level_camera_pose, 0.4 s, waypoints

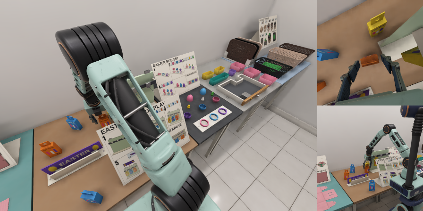R -335 609 510, -10 97 21, 91 0 42, 78. Base. Camera 694, 0 70 72, 100 0 0
R416652377490597521591500542078 B500500500

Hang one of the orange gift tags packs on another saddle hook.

R416655378490597522591500542078
